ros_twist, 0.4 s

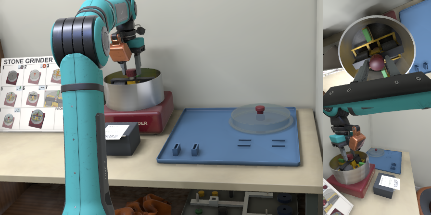R 813 -206 967, 0 0 -100, -52 -85 0, 45. Camera -727 -94 1369, 93 -13 -34, -17 -98 -11

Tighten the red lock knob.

twist: {linear: {x: 0.000, y: 0.002, z: 0.001}, angular: {x: 0.00, y: 0.00, z: -0.01}}
gripper: {position: 0.005}
